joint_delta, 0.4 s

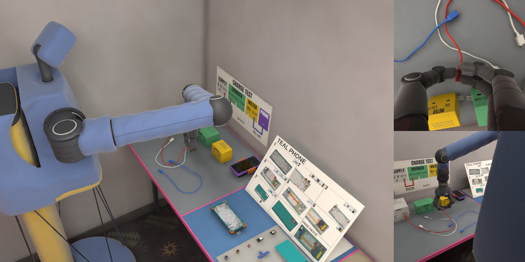R joints 95 12 -113 101 -66 1 97, 682 83 68, -2 3 -100, 16 99 3, 4, tips 0 -15 158, 15 10 159, -15 12 160. Torso joints 731. Camera 68 -1416 1447, 31 72 -62, 92 -40 0

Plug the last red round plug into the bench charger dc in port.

R497383494398504544355496t500515491i500489494m500487493 T497
